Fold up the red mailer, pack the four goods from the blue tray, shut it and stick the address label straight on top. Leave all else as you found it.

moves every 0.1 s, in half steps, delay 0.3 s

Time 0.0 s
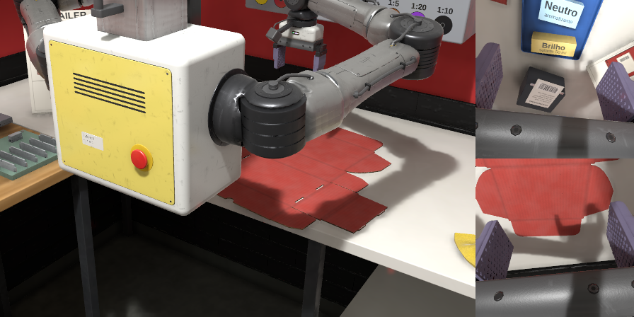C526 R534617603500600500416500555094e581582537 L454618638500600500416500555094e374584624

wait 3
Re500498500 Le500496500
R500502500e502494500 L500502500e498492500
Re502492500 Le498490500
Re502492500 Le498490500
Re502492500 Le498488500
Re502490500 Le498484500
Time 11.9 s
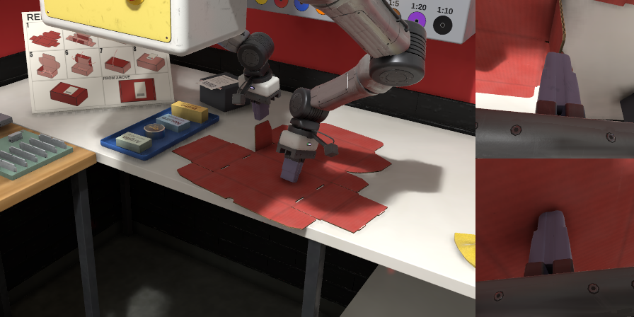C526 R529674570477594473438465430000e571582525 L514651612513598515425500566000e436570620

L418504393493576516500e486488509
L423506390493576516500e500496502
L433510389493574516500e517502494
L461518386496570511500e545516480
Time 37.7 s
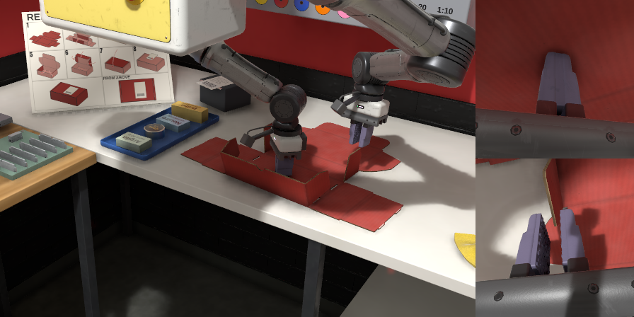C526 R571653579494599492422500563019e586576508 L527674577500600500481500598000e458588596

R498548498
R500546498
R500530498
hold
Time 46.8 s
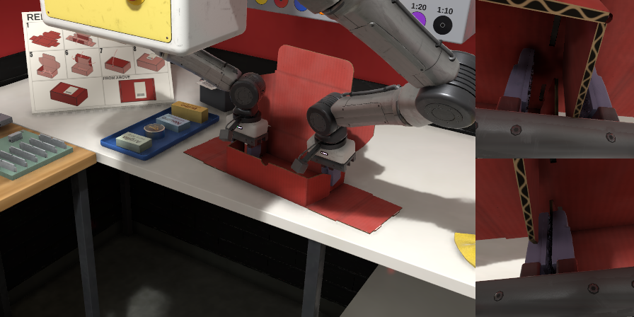C526 R553667557515597519421500562002e585585487 L504673592500600499425500566038e433589608

L494516499500500500462
hold
L495516497
hold
L497516495
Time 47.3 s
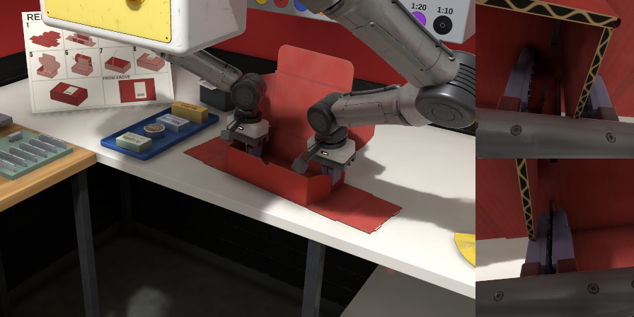C526 R553667557515597519421500562002e585585487 L505673593500600500425500566038e433589608

hold
L495518495
hold
hold
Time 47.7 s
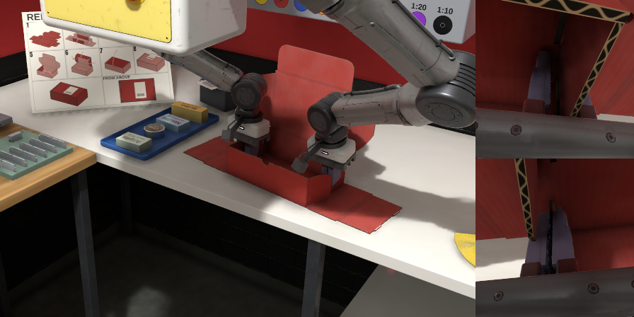C526 R553667557514597519421500562002e585585487 L505673592500600500425500566007e434589608

R497516497498500500514 L495518497
L498518500
hold
R497514497
R500502500
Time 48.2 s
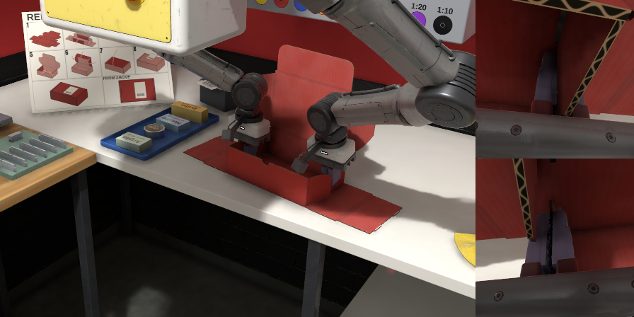C526 R553667557515597519422500562002e585585487 L505673592500600500425500566003e434589608

R505478503498500502500
R504450499495502505500
R499430494490506508500
R496422491488506511500
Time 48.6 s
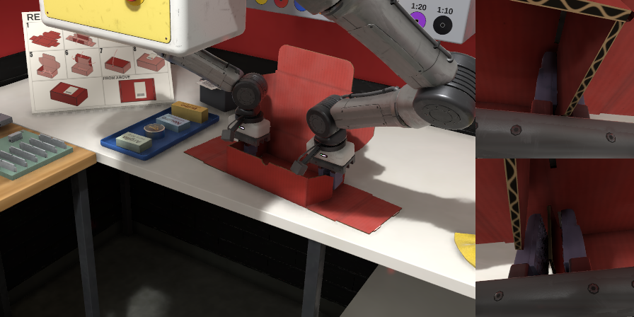C526 R553668557514597518422500562016e585585487 L505673592500600500425500566003e434589608

R496426491488506511500e525464501
R498454490491504506500
R499484496
hold
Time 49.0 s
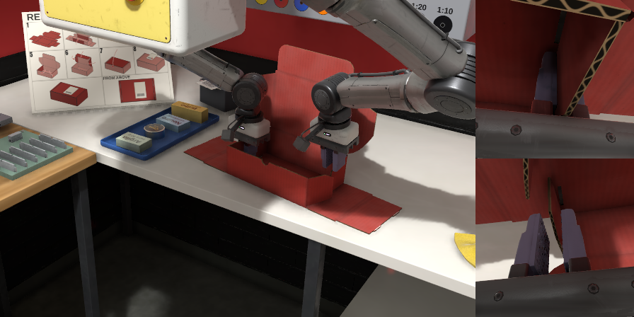C526 R553655556509599512424500565016e589580486 L505673592500600500425500566003e434589608

hold
hold
hold
R502500500
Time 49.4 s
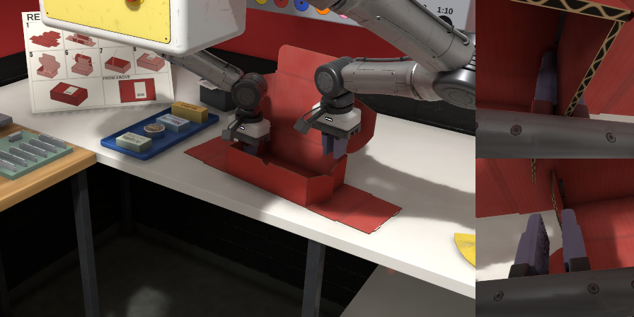C526 R552649555507599508425500566016e591577486 L505673592500600500425500566003e434589608

R502500502
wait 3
R527504466495500505524 L500518500500498498500
R555508433492500510500 L500518500497498497500
R570514417492502512500 L500518500497500497500
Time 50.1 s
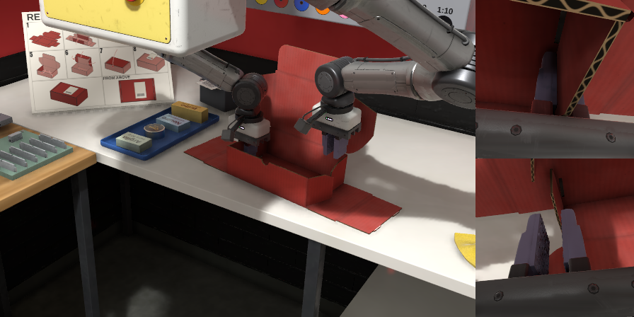C526 R552649556507599508425500566016e591577487 L505673592500600500425500566003e434589608

R566522427497500513500 L500518500495500495500
R563536433506500517500 L500516500495498495500
R561546440512500520500e507472435 L500516500495498495500
R555554449517500521500
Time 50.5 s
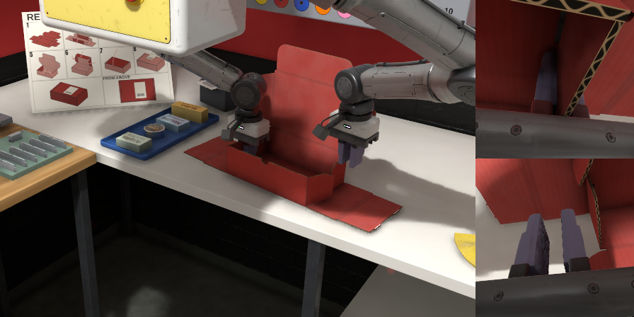C526 R561651545501600504425498566018e594572476 L505673592501600499425502566003e434589608

R545560462516500519500
R526566476514500516500
R507562494510500510500
R490536510508500509500
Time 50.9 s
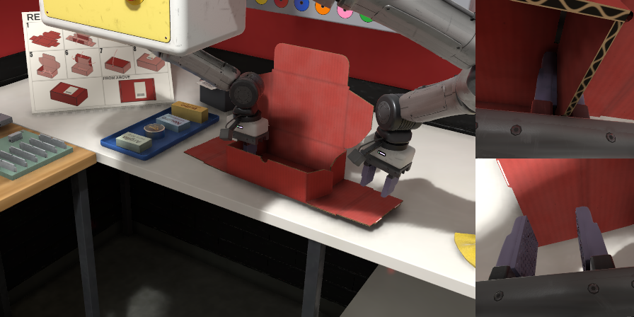C526 R574660533487599511426483565040e596567463 L505673592504600496425505566003e432589608

R479504519508500509500
R479476519513500514500 L500518498502500502500
R481460516519500521500 L500518498503500503500
R472452524522500524500 L500518498505498505500
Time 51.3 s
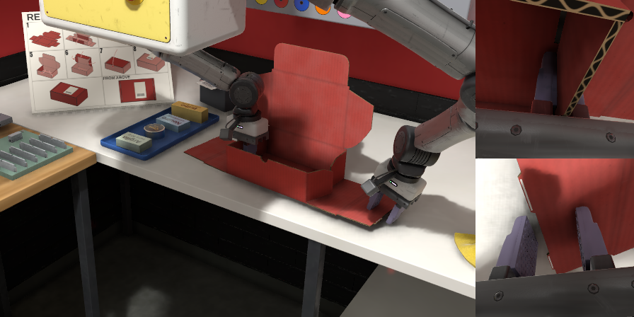C526 R576672530478596519428471563040e593571462 L505673593504600496425505566003e432589608

R464458530522500524500 L500518498503498503500
R462488531514500516500
R465518528506500507500
R474522522
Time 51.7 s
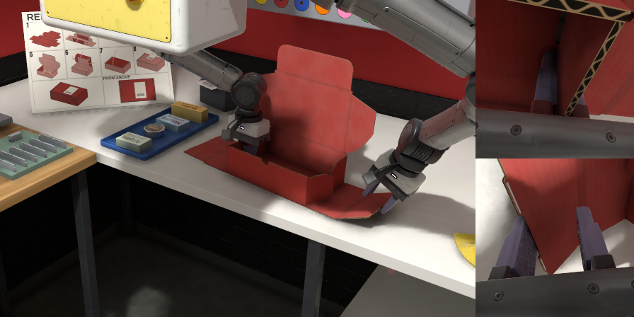C526 R573664534467589530433455559041e594569459 L505673592501600500425501566003e434589608

hold
hold
hold
hold
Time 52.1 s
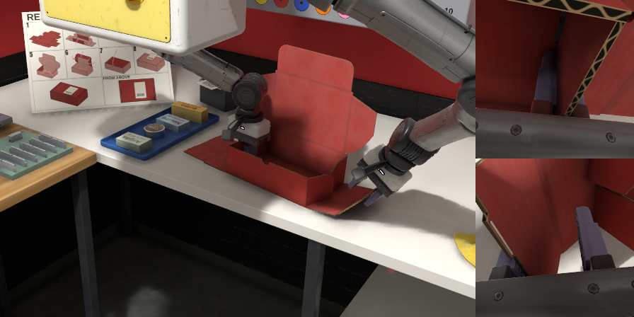C526 R566665540460585535437447556040e592573461 L505673593500600500425500566003e434589608

R501510496497500497460e504498509
R505520495495500495500
R505522497494500493500
R505520495492500491500
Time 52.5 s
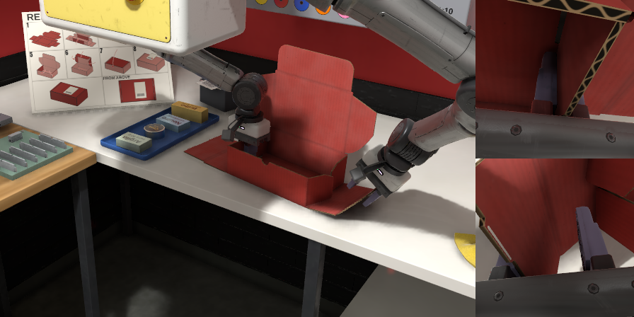C526 R566665540460585535437447556040e592573462 L505673593500600500425501566003e434589608

R502514498490500490500
R495506503489500488500
R488502509487500488500
R491502504485500487500
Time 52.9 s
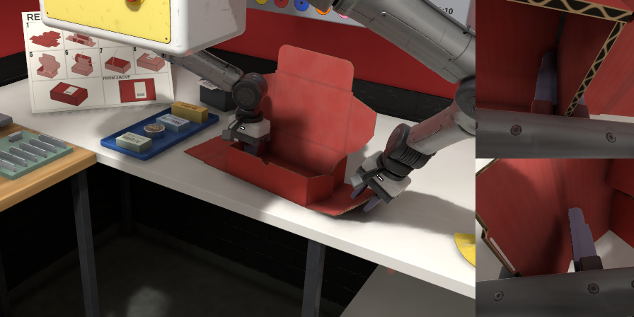C526 R567670538466589531433454559024e592574464 L505673592500600500425500566003e434589608

R496502499485500487500
R496500499485500487500
R494494501485498489500
R494486501487498488500
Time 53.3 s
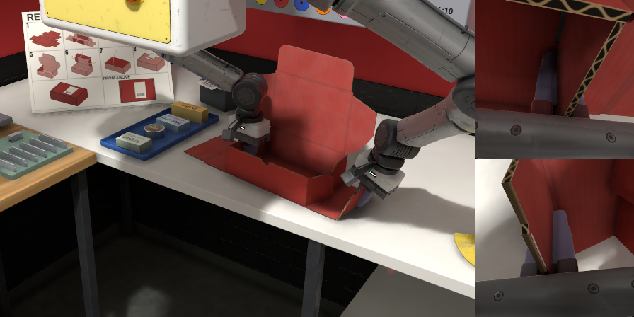C526 R566670540475594524430466562002e593574467 L505673593500600500425500566003e434589608

R493484504488498490500
R491480504487498488500
R486472509482498483500
R479460517477500478500e502498549
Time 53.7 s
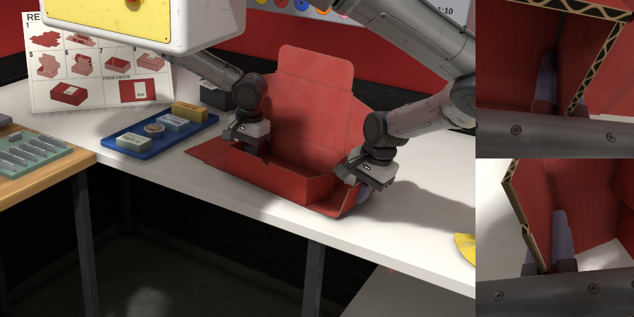C526 R565668540485598515427479565002e593575470 L505673593500600500425500566003e434589608

R467452528479500480500e500498559 L498518498503498503500
R457448538483498485500
R445452547487498488500
R437458550490498492500
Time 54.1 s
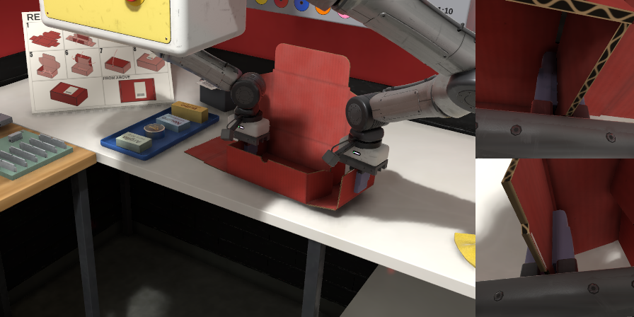C526 R564662541501600500426501567002e593575476 L506673593503600497425505566003e433589608

R433468551491498494500
R447482540491498494500 L494524493
R467490519493498495500
hold
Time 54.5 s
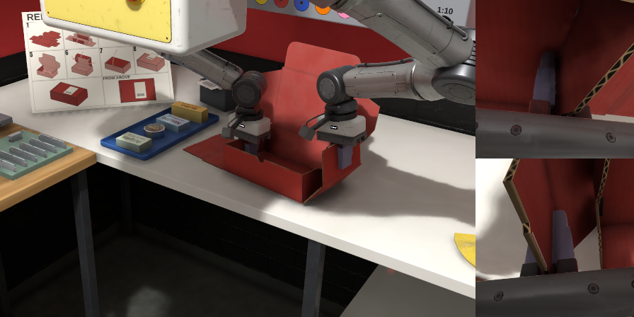C526 R555652551513599490427516566002e591576489 L506672593501600499426501567005e433589608

L496522491500496500500
hold
R497500495498498502540
R502502491501498504540
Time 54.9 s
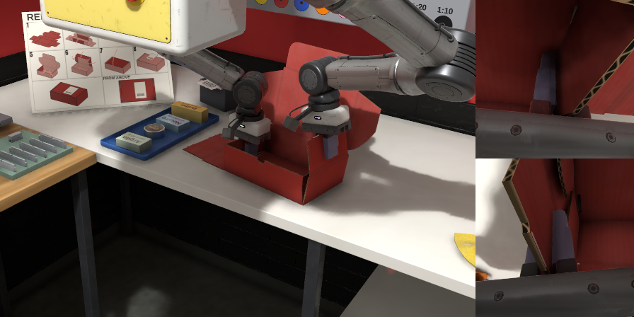C526 R549651555516598486428521566002e587579498 L506672594500600500426500567004e434589608

R509504486501498506540
R513504485501500506540
R516504486503500503540
R517502484506500507540
R520494479511500512500
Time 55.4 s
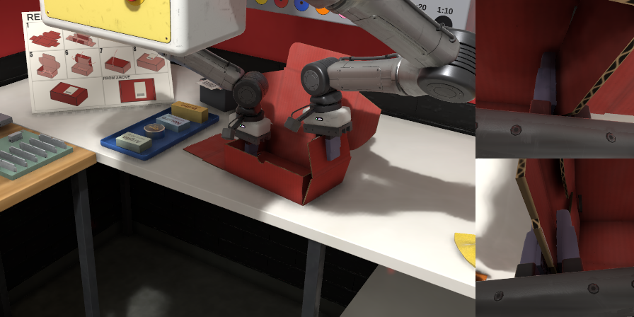C526 R551651554514598487427519566017e588578496 L506672594500600500426500567004e434589608

R522468477514500517500
R518446480516500519500e534454440
R509436496517500515500
R496442517514500509500
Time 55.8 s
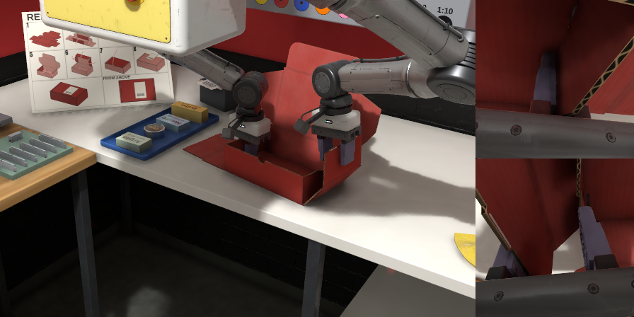C526 R554651552509599492426512567049e591576490 L506672594500600500426500567004e435589608

R477460548508500498500
R467480566503500487500
R474492551
hold
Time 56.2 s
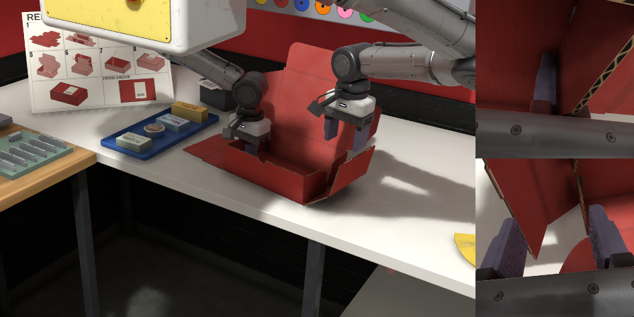C526 R556639551499600504426496567062e596569482 L506672594500600500426500567004e434589608

R501502496
hold
hold
hold
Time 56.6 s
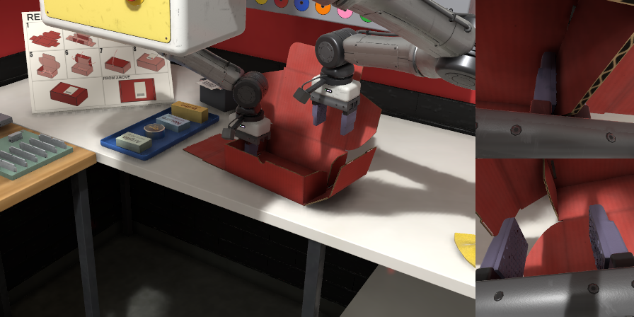C526 R551636562504600506426499567062e593571492 L506672594500600501426500567004e434589608

R500500492
hold
R500502492
hold
hold
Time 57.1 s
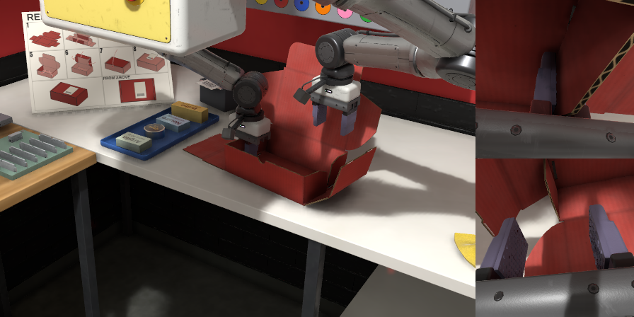C526 R551636561504600506426499567062e593571492 L506672594500600501426500567004e434589608

hold
R504528499497500503464
R508556500493500506500
R510570500491500506500
R512568499491500506500e486518513
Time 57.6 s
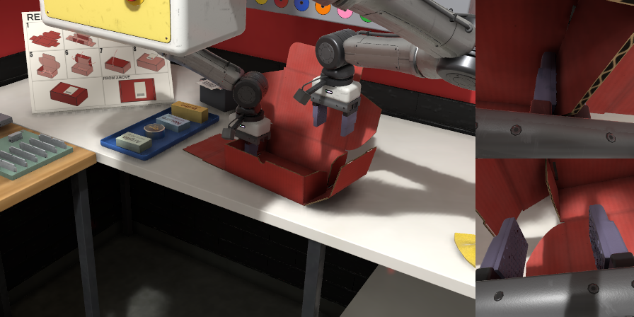C526 R551636561504600506426499567062e593571491 L506672594500600501426500567004e434589608

R508564498495500505500
R506560499497500503500
R503558495
R501552496
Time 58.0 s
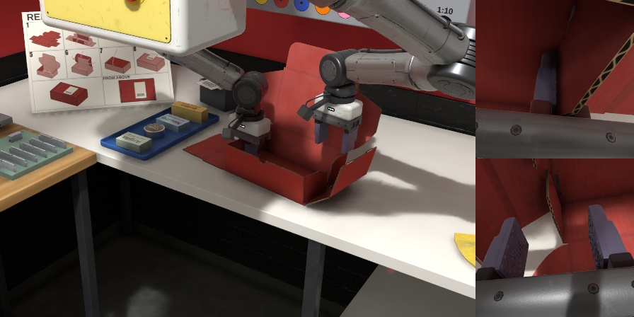C526 R553649562500600500426500567056e590576494 L506672594500600501426500567004e435589608

R501532496
R501512496
hold
hold
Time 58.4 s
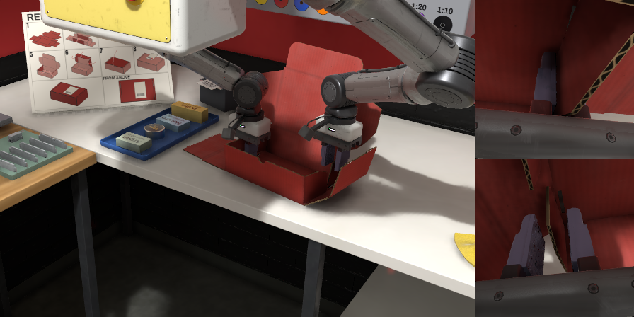C526 R554661562499600498426500567026e586581495 L506672594500600501426500567004e434589608

hold
hold
R499500496500500500474
hold
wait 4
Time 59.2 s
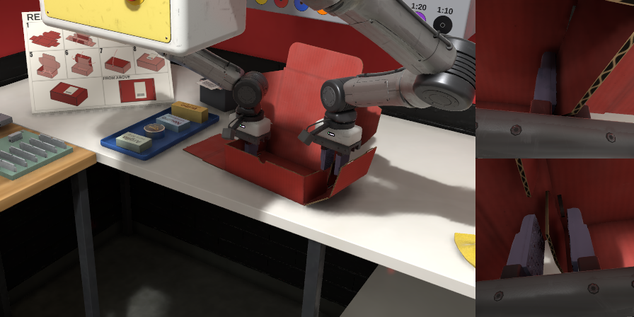C526 R554663562499600499426500567026e586581495 L506672594500600501426500567004e434589608

hold
R503502493
hold
hold
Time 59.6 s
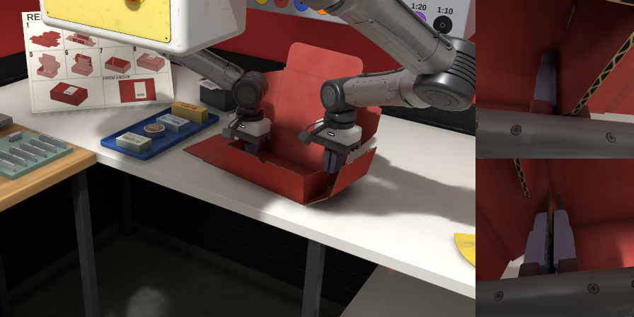C526 R553662562498600499425500567003e586581496 L506672594500600501426500567004e435589608

hold
hold
R501504494
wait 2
R501506494 L496522489498496500510
R501508494 L496522489498496500508
R501510494
R501514494
R500518492503500497500
R498522490507500494500
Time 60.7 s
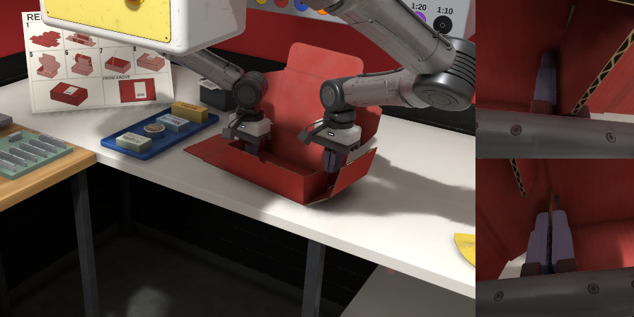C526 R553662562499600499425500567002e586581496 L506672594500600501426500567004e434589608

R497526488509502492500 L491518498500500502500
R495528487509502492500 L493514504
R495530487509502492500
R495532487507500492500e494510493 L491510504498502500500
